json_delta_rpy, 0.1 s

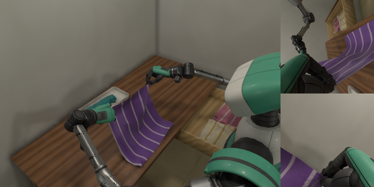R 609 -187 1024, 53 29 -80, 82 10 57, 0, tips 15 41 125, 24 48 125, 6 46 124, -10 43 56, -22 41 51. L 618 128 1032, 55 -55 -63, 71 71 0, 0, tips 16 -43 124, 24 -48 125, 6 -44 124, -10 -43 56, -22 -42 51. Base. Camera 80 603 1708, 47 -63 -62, -82 -57 -4

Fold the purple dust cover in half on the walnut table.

{"right": {"position": {"x": 9.2, "y": 0.6, "z": -8.9}, "rotation": {"roll": -0.7, "pitch": -0.3, "yaw": -0.4}}, "left": {"position": {"x": 10.1, "y": -0.3, "z": -9.0}, "rotation": {"roll": 0.5, "pitch": 0.6, "yaw": 1.7}}}
